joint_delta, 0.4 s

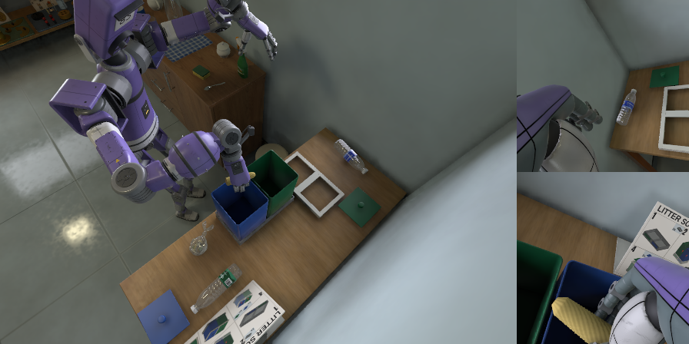R joints 103 49 -83 96 -110 102 -80, 505 -253 334, -15 23 -96, 52 -81 -28, 21, tips 15 27 124, 21 63 125, 4 63 125, -12 62 121. L joints 106 35 -48 100 64 -113 49, 490 150 547, 0 0 -100, -100 0 0, 96, tips 15 12 123, 21 -106 124, 4 -106 125, -13 -107 122. Torso joints 516. Base. Camera 625 -656 1145, -6 48 -88, 98 17 2

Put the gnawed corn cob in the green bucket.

R499329497290500435347485t501513496i500491497m500498499r500499499
